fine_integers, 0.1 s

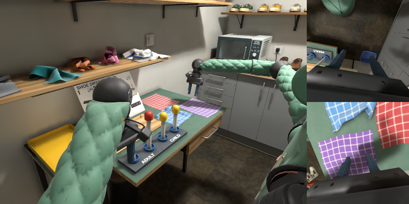R 799 -517 102, 0 22 -98, 100 0 0, 44. L 461 418 263, 0 0 -100, 0 100 0, 71. Base. Camera 115 661 645, 61 -67 -42, -74 -67 0
79943,-51678,10217,-21015,-21030,-2291,4439,46131,41823,26280,71,31383,4,7088,0,0,0

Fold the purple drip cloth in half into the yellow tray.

79937,-51667,10217,-21016,-21040,-2281,4439,46123,41822,26292,63,31379,13,7088,0,-4234,16
